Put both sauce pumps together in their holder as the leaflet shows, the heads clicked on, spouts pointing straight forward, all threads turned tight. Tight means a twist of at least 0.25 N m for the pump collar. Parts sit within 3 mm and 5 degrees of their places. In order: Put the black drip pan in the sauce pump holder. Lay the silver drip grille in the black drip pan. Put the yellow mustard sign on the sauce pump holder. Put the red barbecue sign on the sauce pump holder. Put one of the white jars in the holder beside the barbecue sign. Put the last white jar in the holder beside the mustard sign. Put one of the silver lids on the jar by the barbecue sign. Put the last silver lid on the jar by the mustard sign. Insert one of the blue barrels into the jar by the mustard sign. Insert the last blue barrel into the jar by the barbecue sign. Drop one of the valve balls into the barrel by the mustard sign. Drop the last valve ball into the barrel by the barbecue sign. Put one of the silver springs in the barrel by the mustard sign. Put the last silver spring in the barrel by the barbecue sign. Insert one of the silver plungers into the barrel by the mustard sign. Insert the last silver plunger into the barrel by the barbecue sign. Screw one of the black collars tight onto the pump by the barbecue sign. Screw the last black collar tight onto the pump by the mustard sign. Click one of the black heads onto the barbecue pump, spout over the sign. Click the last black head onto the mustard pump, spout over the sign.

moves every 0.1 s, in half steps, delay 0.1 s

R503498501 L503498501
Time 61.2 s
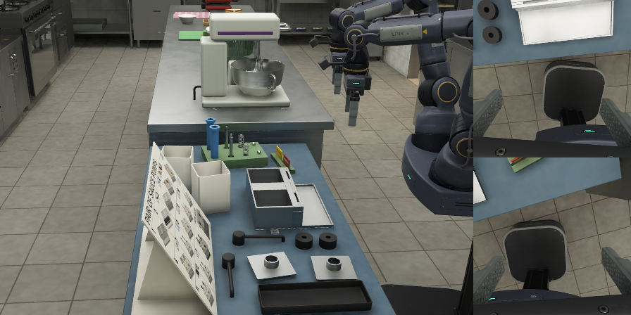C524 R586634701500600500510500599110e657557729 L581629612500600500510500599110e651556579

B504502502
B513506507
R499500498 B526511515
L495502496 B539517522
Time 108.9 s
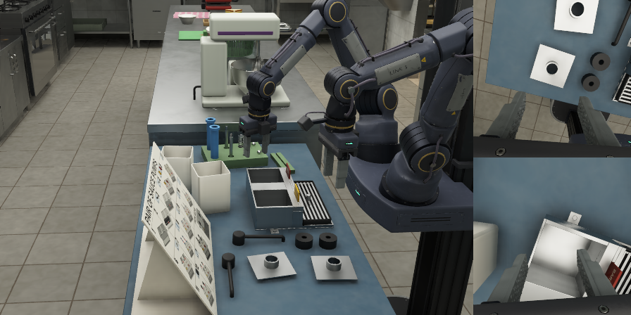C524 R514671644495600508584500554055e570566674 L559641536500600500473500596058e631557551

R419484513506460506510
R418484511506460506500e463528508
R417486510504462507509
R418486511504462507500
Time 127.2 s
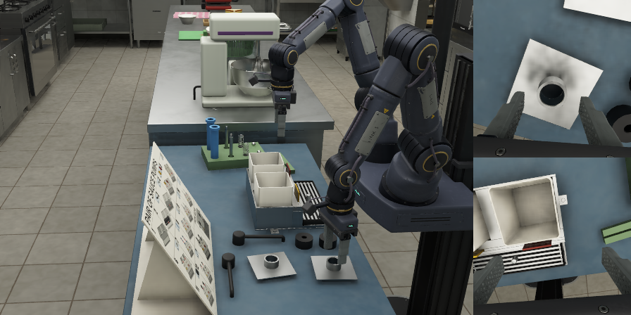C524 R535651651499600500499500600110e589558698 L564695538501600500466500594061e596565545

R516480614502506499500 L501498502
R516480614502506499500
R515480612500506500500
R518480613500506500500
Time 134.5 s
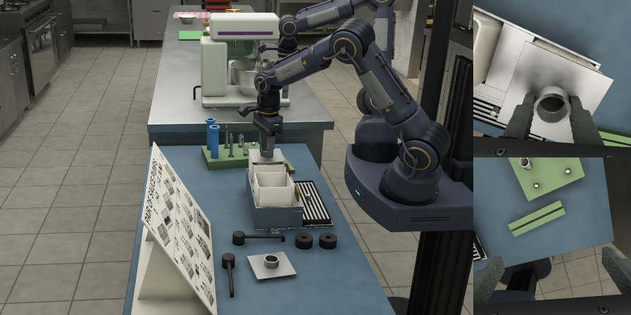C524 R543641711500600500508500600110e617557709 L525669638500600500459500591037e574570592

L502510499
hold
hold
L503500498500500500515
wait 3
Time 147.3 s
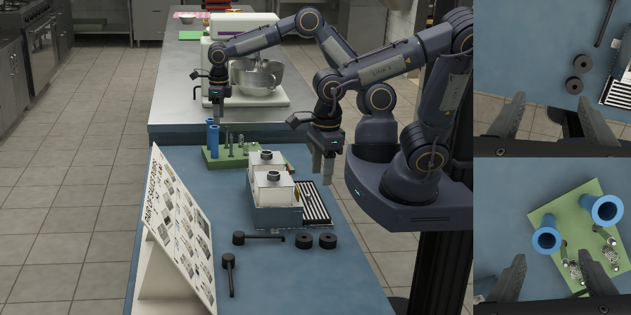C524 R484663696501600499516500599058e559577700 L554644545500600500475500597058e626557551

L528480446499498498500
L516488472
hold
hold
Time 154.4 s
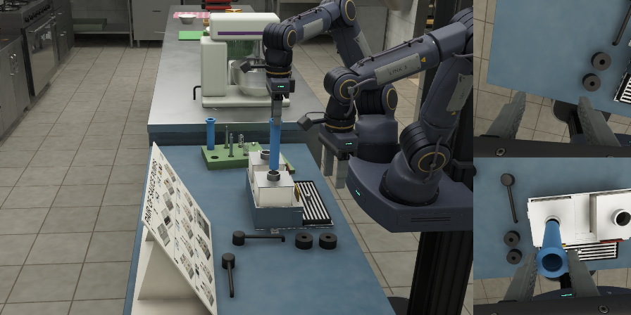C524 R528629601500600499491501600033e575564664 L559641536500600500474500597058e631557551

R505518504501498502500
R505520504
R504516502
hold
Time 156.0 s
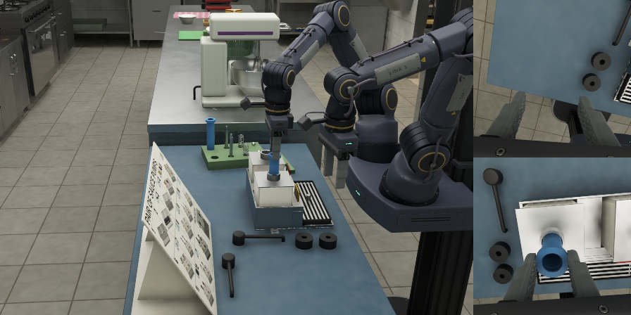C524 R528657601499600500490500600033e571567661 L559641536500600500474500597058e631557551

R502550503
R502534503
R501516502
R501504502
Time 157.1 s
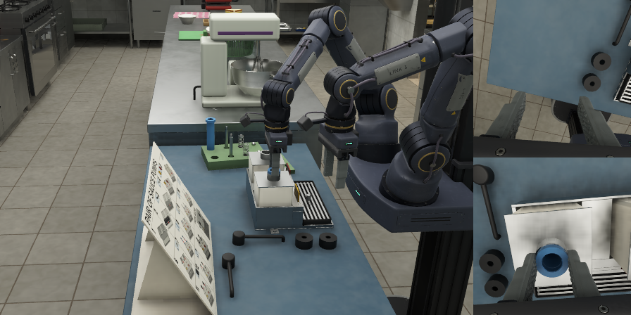C524 R528667601499600500491500600040e567570659 L559641536500600500474500597058e631557551

hold
hold
hold
R497476514
R490458529
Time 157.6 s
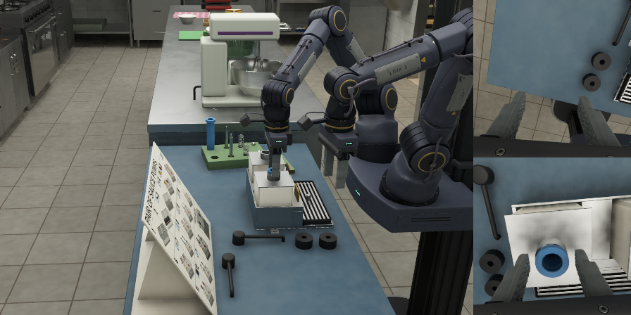C524 R528667602500600500491500600050e567571658 L559641536500600500474500597058e631557551

R474462562
R462482592
R452492608
R451494613500500500503
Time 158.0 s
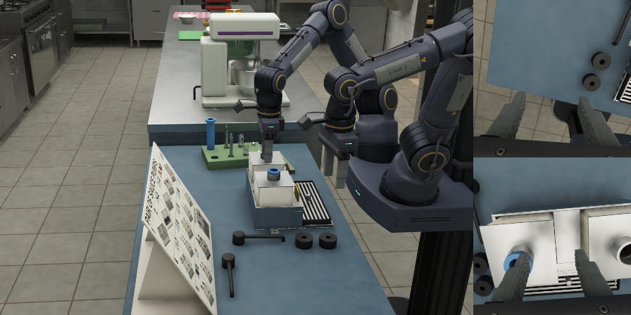C524 R522660615499600500490500600050e569567667 L559641536500600500474500597058e631557551

R453494609
R455494608
R452494610
R452494610
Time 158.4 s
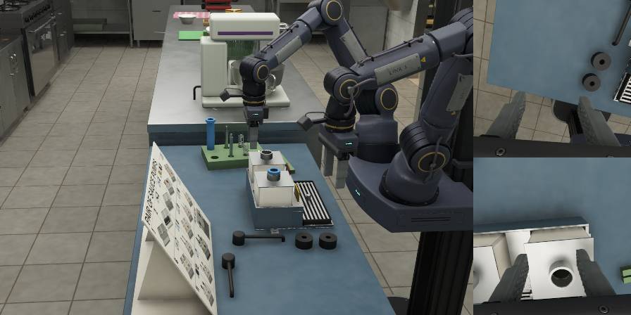C524 R512659638500600500490500600053e568566680 L559641536500600500474500597058e631557551

R453494609
R455494608
R452492608
R452494608500500500503
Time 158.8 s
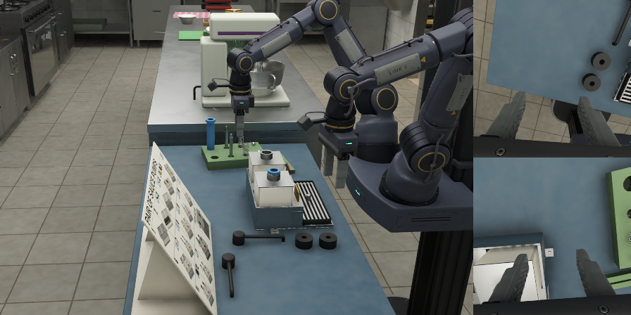C524 R502658660500600500490500600053e568567689 L559641536500600500474500597058e631557551

R455494608
R453494609
R453494609
R452494610
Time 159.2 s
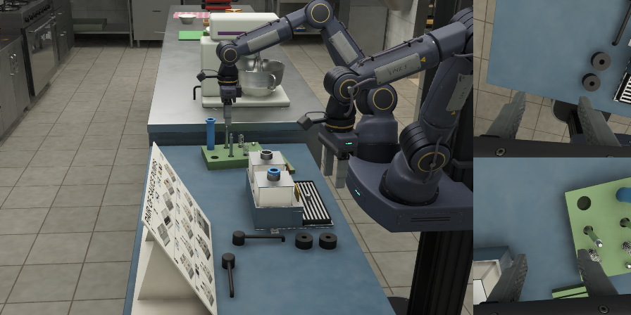C524 R492657682500600499490501600056e565571697 L559641536500600500474500597058e631557551

R454494606
R452494608
R456502605
R459512596
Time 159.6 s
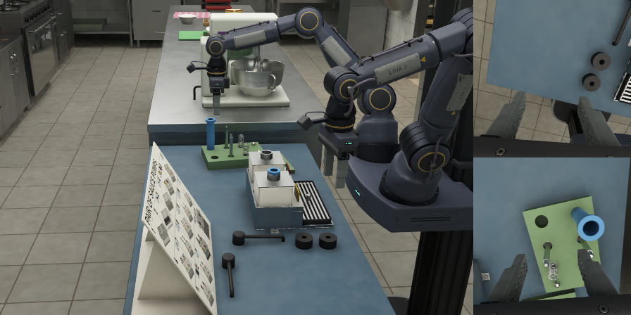C524 R481656705500600499490501600056e559578703 L559641536500600500474500597058e631557551

R475528559
R489540528
R499530503
hold
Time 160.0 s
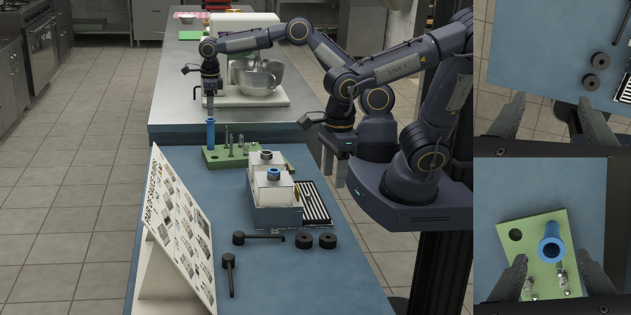C524 R477663716500600499490501600056e553586707 L559641536500600500474500597058e631557551

hold
hold
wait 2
R502498496
hold
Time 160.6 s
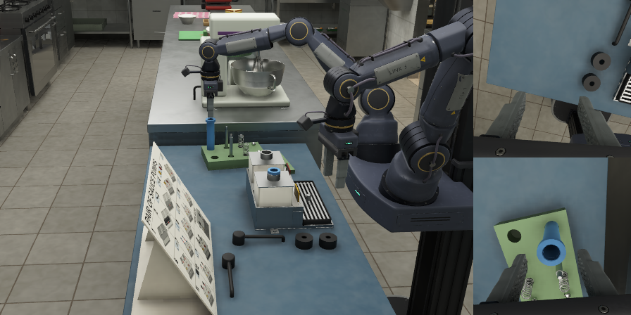C524 R477663715500600500490500600056e553587707 L559641536500600500474500597058e631557551

hold
hold
R503512501
R503526501
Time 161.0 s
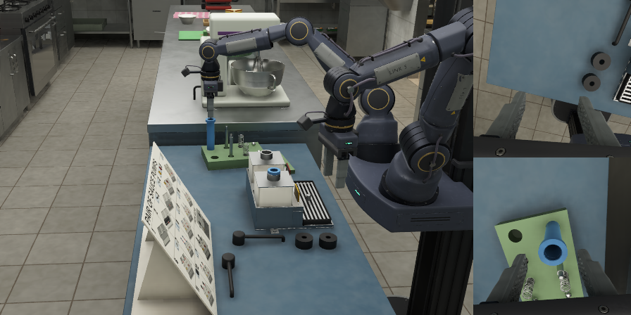C524 R477663715500600500490500600056e553587707 L559641536500600500474500597058e631557551

R503532501
R502526499
R502516499
hold
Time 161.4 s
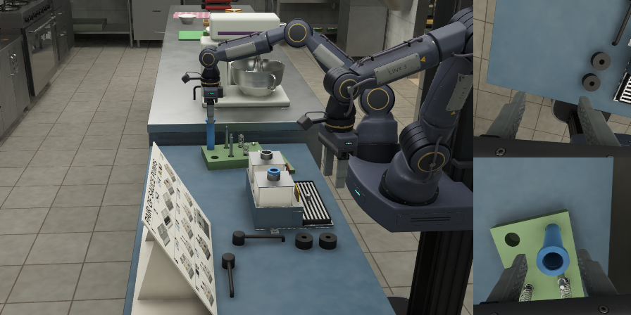C524 R477670715500600500490500600056e552588707 L559641536500600500474500597058e631557551

hold
R503498501500500500467
hold
hold
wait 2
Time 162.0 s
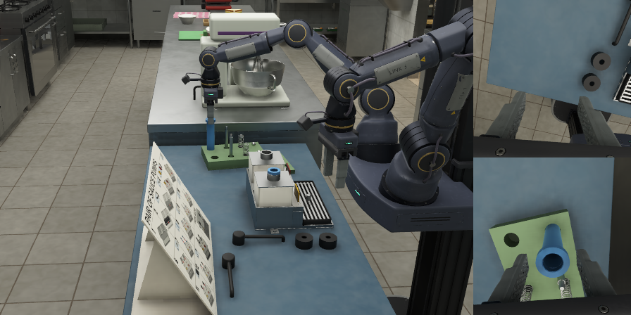C524 R477670715500600500490500600046e552588707 L559641536500600500474500597058e631557551

hold
hold
hold
R502472499
R502444499
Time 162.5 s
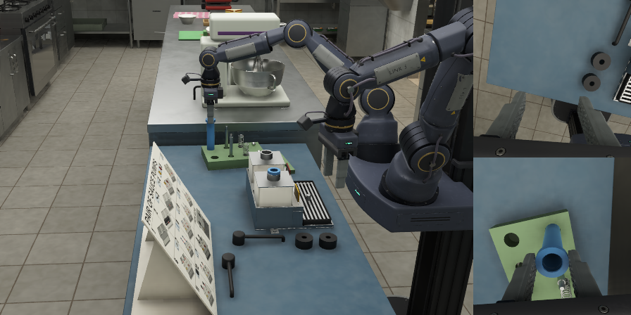C524 R477670715500600500490500600035e552588707 L559641536500600500474500597058e631557551

R502426499
R502424499
R503422498
R508422490
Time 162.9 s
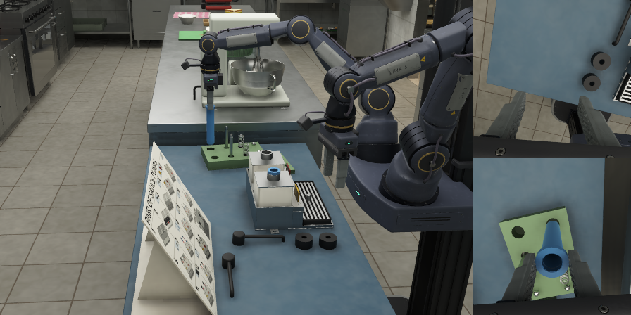C524 R477655715500600500490500600035e554585706 L559641536500600500474500597058e631557551

R518422475500498500500
R528424460500494500500
R540438439500492500500
R550454424500490500500
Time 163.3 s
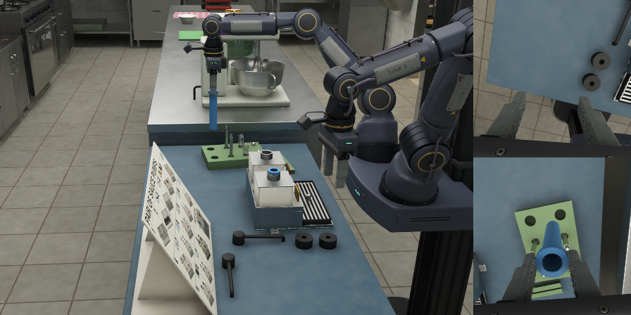C524 R480640709499600500488500599035e558579704 L559641536500600500474501597058e631557551

R559466411500488500500e551452488
R560474406500488500500
R562480405499488498500
R564480399499486498500
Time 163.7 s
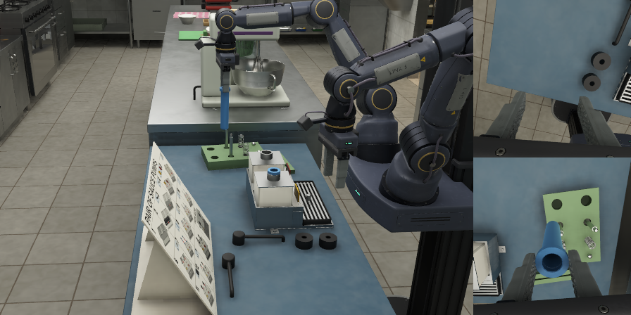C524 R492633690499600500480500598035e569569701 L559641536500600500474501597058e631557551

R565480401499486498500
R564480404500488500500
R562482405500488500500
R562482405500486500500
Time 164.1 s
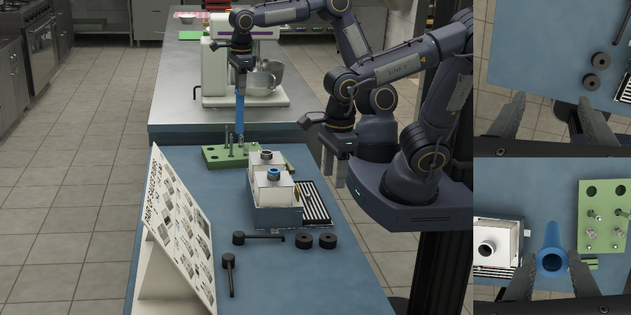C524 R505629670499600500471500596035e578563697 L559641536500600500474500597058e631557551

R562480400499486498500
R563480402499488498500
R562482405499488498500
R559488411498488501500
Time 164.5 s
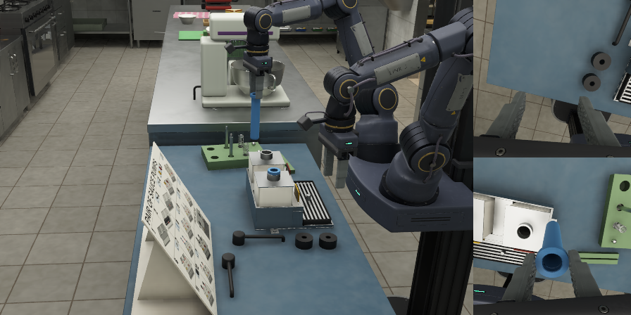C524 R517626650500600500462500593035e582560694 L559641536500600500474500597058e631557551

R540506439498492501500
R523526468500494500500
R508524490499498498500
hold
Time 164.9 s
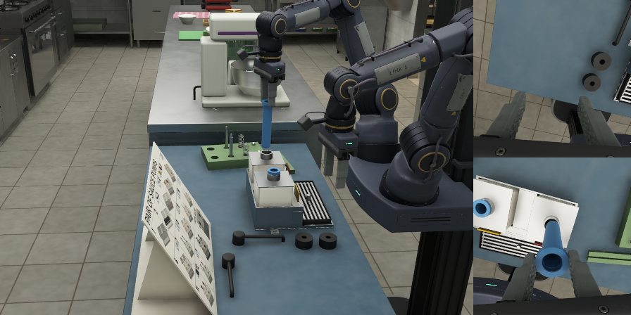C524 R524628638500600500457500590035e583559690 L559641536500600500474500597058e631557551

hold
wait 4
R502498503
hold
hold
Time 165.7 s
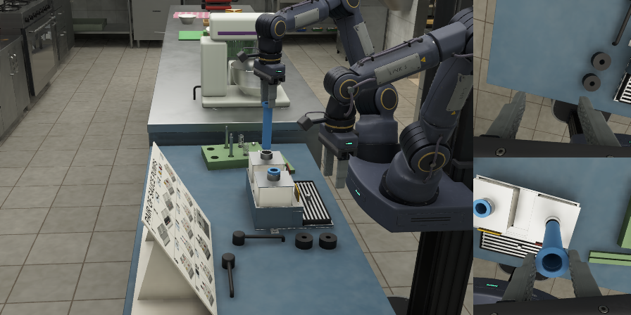C524 R524629638500600499457501590035e583559690 L559641536500600500474500597058e631557551

hold
R504510502
R505518501498500501500
R504520502
R503514501
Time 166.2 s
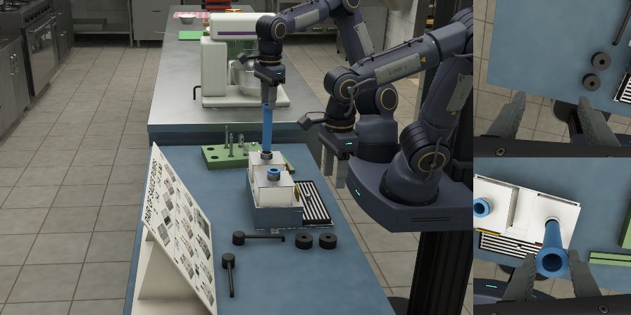C524 R525631639500600499457501590035e583559690 L559641536500600500474500597058e631557551

R503510501
hold
hold
hold
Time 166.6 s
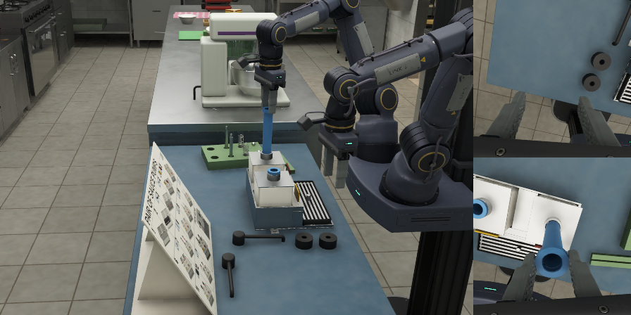C524 R525633638500600499457501590035e582559690 L559641536500600500474500597058e631557551

R501522502
R501548502
R502570503
R501576502
